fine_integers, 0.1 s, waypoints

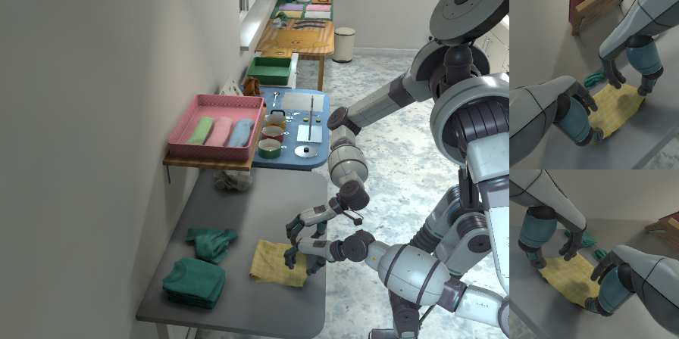R 474 115 804, 30 7 -95, 92 25 31, 41, tips 21 27 153, 30 89 154, 6 89 154. L 468 236 801, 30 -7 -95, -92 23 -31, 40, tips 21 -28 153, 30 -89 155, 6 -88 154. Base. Camera 456 1285 1892, 13 -82 -56, -99 -15 -1
47427,11476,80373,17736,23189,3645,4101,2136,2734,15291,2979,8870,15448,568,8879,15415,46826,23587,80081,-17990,23038,-3583,4049,2114,-2752,15333,2983,-8866,15474,570,-8815,15436,0,0,0

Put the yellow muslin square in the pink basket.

47693,11240,81122,17930,23290,3348,4090,2126,2755,15291,2981,8859,15450,566,8869,15419,47298,23841,80814,-18164,23145,-3213,3901,2100,-2776,15333,2984,-8735,15474,566,-8795,15439,32,15,-2
